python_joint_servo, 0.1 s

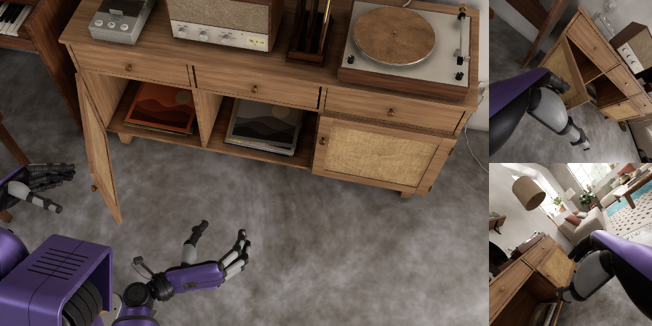R joints -25 14 -12 120 96 61 -5, 538 -519 576, 97 -13 -19, -11 -99 10, 109, tips 26 15 218, 37 149 219, 7 153 219, -22 153 213, -49 161 189. L joints -11 13 -13 121 41 -36 57, 582 77 557, 20 -94 -27, -91 -28 29, 168, tips 26 19 216, 37 -182 218, 7 -183 219, -22 -184 213, -49 -181 180. Torso joints 272. Camera -113 -808 2130, 51 15 -85, 24 -97 -3
right.servo_j([-0.434, 0.243, -0.211, 2.092, 1.678, 1.070, -0.096])
right.gripper.move(0.109)
right.move_thumb(0.026, 0.015, 0.218)
right.move_index(0.037, 0.149, 0.219)
right.move_middle(0.007, 0.153, 0.219)
right.move_ring(-0.022, 0.153, 0.213)
right.move_little(-0.049, 0.161, 0.189)
left.servo_j([-0.192, 0.231, -0.232, 2.109, 0.716, -0.636, 1.003])
left.gripper.move(0.168)
left.move_thumb(0.026, 0.019, 0.216)
left.move_index(0.037, -0.182, 0.218)
left.move_middle(0.007, -0.183, 0.219)
left.move_ring(-0.022, -0.184, 0.213)
left.move_little(-0.049, -0.181, 0.180)
torso.move(0.272)

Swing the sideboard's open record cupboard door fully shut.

right.servo_j([-0.347, 0.232, -0.182, 2.069, 1.793, 1.060, -0.228])
right.gripper.move(0.091)
right.move_thumb(0.026, 0.025, 0.218)
right.move_index(0.037, 0.137, 0.219)
right.move_middle(0.007, 0.141, 0.219)
right.move_ring(-0.022, 0.141, 0.213)
right.move_little(-0.049, 0.144, 0.191)
left.servo_j([-0.101, 0.203, -0.288, 2.117, 0.391, -0.718, 1.199])
left.move_thumb(0.026, 0.018, 0.216)
